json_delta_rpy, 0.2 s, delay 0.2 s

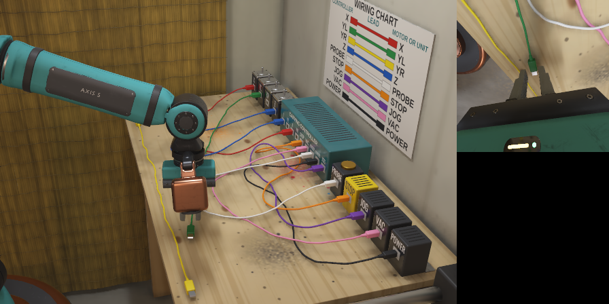R 604 -142 889, -2 -15 -99, 99 -11 0, 23. Camera 518 -1137 1587, 15 87 -48, 99 -17 0

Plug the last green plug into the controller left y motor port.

{"arm": {"position": {"x": -0.7, "y": -0.1, "z": -5.5}}}
